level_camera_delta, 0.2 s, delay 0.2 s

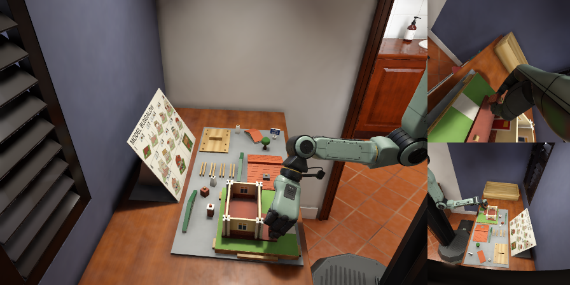R 172 732 597, -36 93 -1, -13 -6 -99, 9, tips 20 36 148, 21 73 150, 8 54 76, -13 51 68. Base. Camera 809, -1 57 82, 100 1 0

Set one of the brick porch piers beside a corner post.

R500509500500500500491t501514496i502486495m500500500r500499500 B500500500
